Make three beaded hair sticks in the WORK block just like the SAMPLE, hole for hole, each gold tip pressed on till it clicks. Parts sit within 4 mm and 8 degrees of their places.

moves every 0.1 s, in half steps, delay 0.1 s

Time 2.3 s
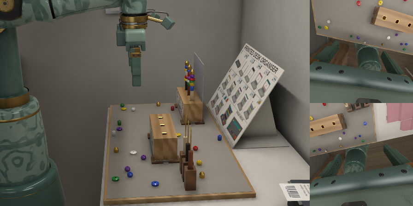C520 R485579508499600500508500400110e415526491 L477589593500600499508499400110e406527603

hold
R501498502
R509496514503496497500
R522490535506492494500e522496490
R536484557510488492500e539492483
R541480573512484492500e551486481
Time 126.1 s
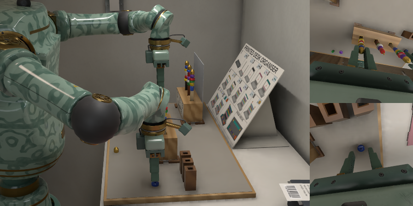C520 R497645500500600500508500400036e470576434 L501606573501600500508500400015e472563639

hold
R503514501
R503530501
R503532501 L498510501
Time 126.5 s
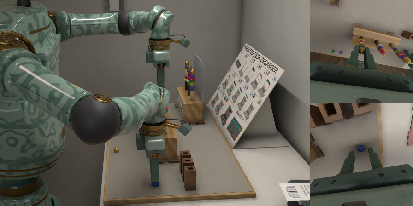C520 R497646500500600500508500400036e470577434 L501607573501600500508500400015e472563639

R503524501 L498500501
L498498501
R500502500
hold
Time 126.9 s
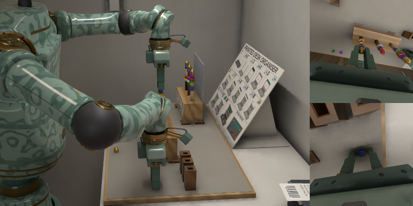C520 R497652500500600500508500400036e470580435 L502607573500600500508500400015e472563639

R498500501500500500464 L498498501500500500511
hold
hold
hold
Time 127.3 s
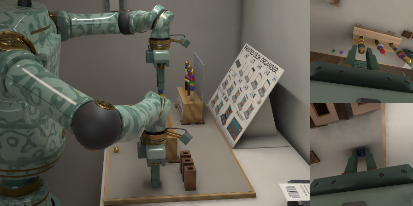C520 R497652500500600500508500400020e470580435 L501606573500600500508500400026e472563639

R500496500 L500496500
R500476500 L500482500
R498450501 L497466503499500498500
R499422504 L481454519500506494500
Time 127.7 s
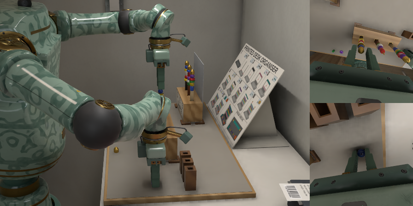C520 R497650500500600500508500400020e470579435 L502605573500600500508500400026e472561639

R499402511 L464452537501514489510e475478544
R500392519 L448464553499518485500
R501392527 L439480563499518484500
R502396537 L434492567499518485500
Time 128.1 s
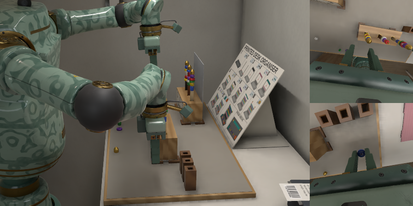C520 R497631502500600500508500400020e472568434 L495596580507600500500500400036e467557647

R506402549 L434496567499518485500
R506412561 L434498567499518485500e426520574
R507420576 L435498564500518487500
R508436586 L448498551501514491500
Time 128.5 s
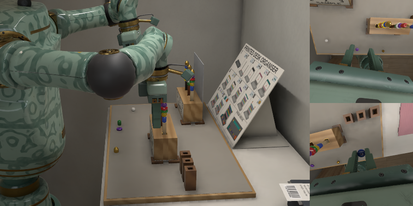C520 R499610512500600500508500400020e478554443 L481595594519598497486499401036e453559664

R511448595 L463498536500510494500
R511464602 L481500519
R511476606
R511488608e522498602 L498500501500500500500
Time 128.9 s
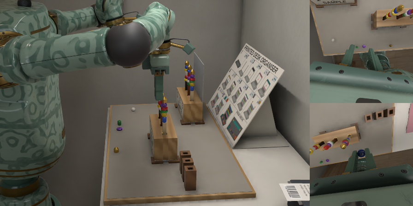C520 R500599532500600499508499400020e485545461 L473594602524597495479500402036e441561672

R512496606
R509502588
R507504563
R505504532
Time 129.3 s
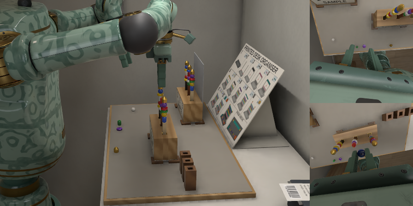C520 R503597553499600499508499400020e488544483 L473594602524597495479500402036e441560672

R501502510
hold
hold
R496522499
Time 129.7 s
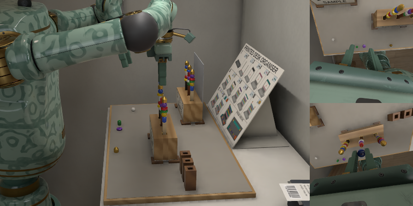C520 R503597557500600500508500400020e488544487 L473594602524597495479500402036e441561672

R496544499
R499540498
R504524499
R504514499
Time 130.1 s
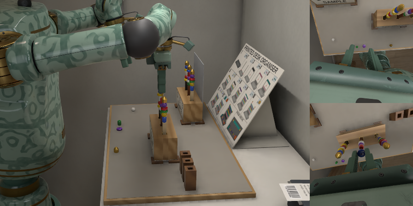C520 R503604557500600500508500400020e489548486 L473594602524597495479500402036e441561672

R502510499
hold
hold
hold
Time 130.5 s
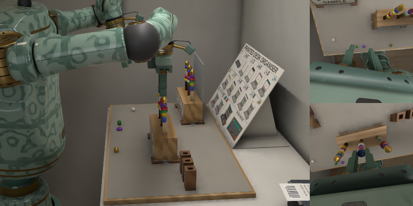C520 R504606557500600500508500400020e489550486 L473594602524597495479500402036e441561672

R497506499
R497510499
R498510501
R498504501500500500512
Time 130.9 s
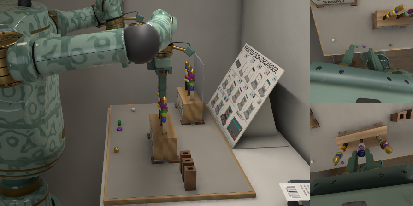C520 R503608557500600500508500400020e489551486 L473594602524597495479500402036e441561672

R498502501
hold
hold
R499496498
R497480499
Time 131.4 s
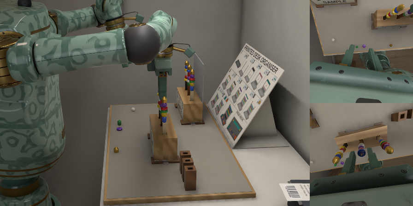C520 R503608557500600500508500400032e490551486 L473594602524597495479500402036e441561672

R491466499
R469482496
R448512490
R437544488e504526480
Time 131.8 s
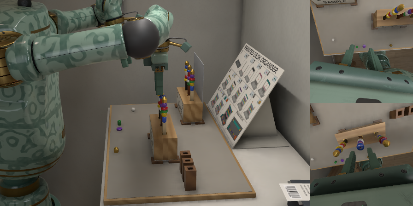C520 R499605557500600500508500400032e489548485 L473594602524597495479500402036e441561672

R434566486
R435578488500508500500
R435580488500514500500
R435582488501522502500
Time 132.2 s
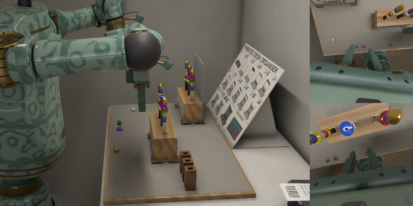C520 R486619554501600500504500400032e490554483 L473594602524597495479500402036e441561672

R437582490501528502500
R437582490501530502500e500550506
R441576488500530500500e498552507
R453562491500524500500
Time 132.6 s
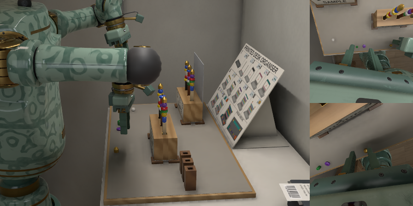C520 R472637552500600500485500401032e490563483 L473594602524597495479500402036e441561672

R464544493502518499500
R480522496
R493506498
hold
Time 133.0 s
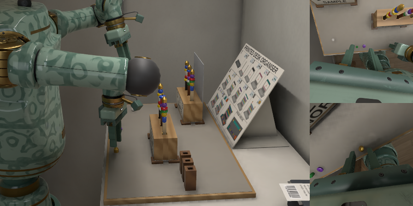C520 R466645550500600500474500403032e490570485 L473594602524597495479500402036e441561672

hold
R500516500
R500530500
R500532500
R500524500
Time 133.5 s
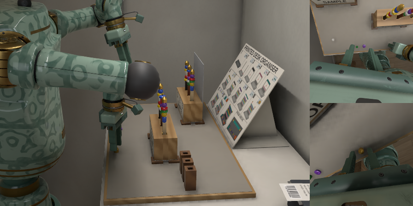C520 R466649550500600500474500403032e489572485 L473594602524597495479500402036e441561672

R500512500
hold
hold
R500500500500502500469
hold
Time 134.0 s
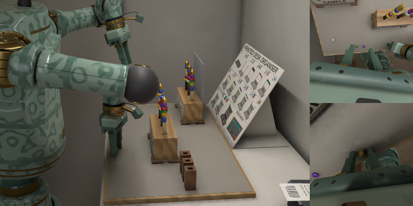C520 R466651550500600500474500403032e489575485 L473594602524597495479500402036e441561672

hold
R497498499
R497494499
R500478500
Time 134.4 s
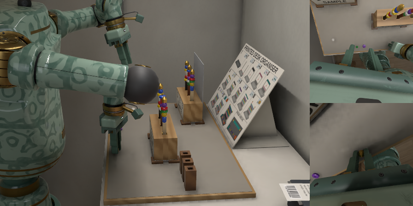C520 R466651550500600500473500404015e489575485 L473594602524597495479500402036e441561672

R504456501
R516430503
R529412505
R542408507e502436493
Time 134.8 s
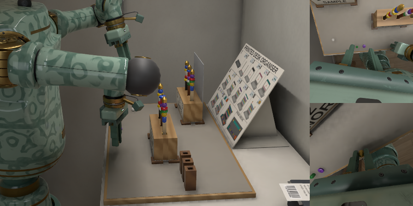C520 R468643551500600501473501404015e490568484 L473594602524597495479500402036e441561672

R554410509e499444492
R561416511e498450494
R565418512e497454497
R568422513
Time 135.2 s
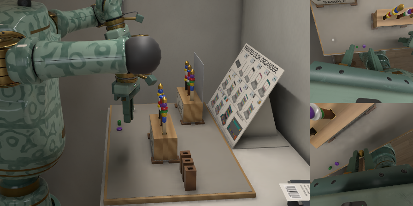C520 R479624553500600500473500404015e490555482 L473594602524597495479500402036e441561672

R572424512
R574428513
R572430514
R558444510
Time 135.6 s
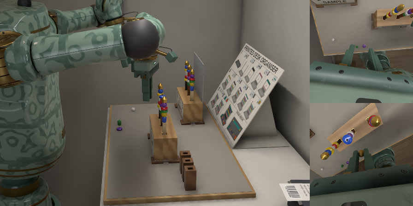C520 R494607555499600501473500404015e489547483 L473594602524597495479500402036e441561672

R542460507499500498500
R520480504
R507492502
hold
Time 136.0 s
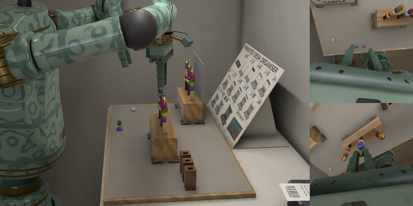C520 R503599557500600500473500404015e488542486 L473594602524597495479500402036e441561672

hold
R496518501
R494534502
R498532501
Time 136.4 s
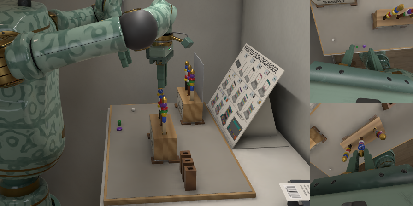C520 R503601558500600500473500404015e488543486 L473594602524597495479500402036e441560672

R503520497
R503512497
R501508497
hold
